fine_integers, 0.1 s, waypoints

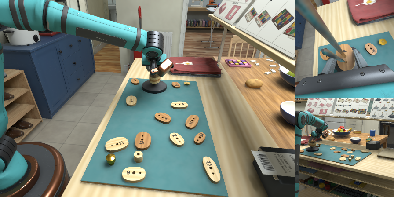R 799 277 117, 11 67 -73, 99 -16 0, 53. Camera 717 -580 461, 5 85 -52, 100 -5 0
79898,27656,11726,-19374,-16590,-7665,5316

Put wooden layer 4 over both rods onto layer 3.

79898,27655,10526,-19320,-16641,-7528,4317
